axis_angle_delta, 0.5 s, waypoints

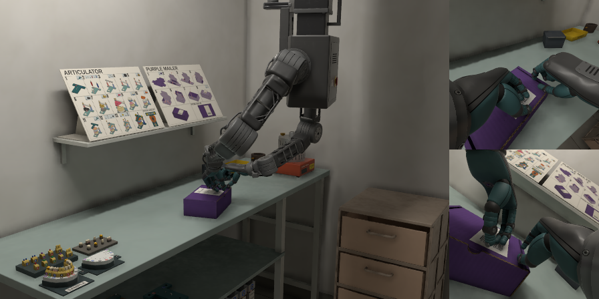R 369 -16 91, 57 -4 -82, 82 -8 57, 5, tips 16 33 124, 16 62 125, 6 43 74, -10 40 66. L 357 53 93, -34 -35 -87, -87 48 14, 18, tips 15 -31 125, 23 -63 126, 6 -66 127, -10 -40 66. Base. Camera -300 1972 671, 31 -93 -20, -95 -32 0

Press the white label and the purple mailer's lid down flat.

right position: -0.3 0.1 1.1; rotation: -0.52 0.85 0.12 0.2; gripper: 2.5; thumb: 0.4 -2.0 0.3; index: 0.0 0.0 0.0; middle: 0.0 0.0 0.0; ring: 0.0 0.0 0.0
left position: -0.7 0.2 1.3; rotation: 0.46 0.89 -0.04 1.1; gripper: 1.7; index: 0.0 0.0 0.0; middle: 0.0 0.2 0.0; ring: 0.0 0.0 0.0
base: 0.0 0.0 0.0
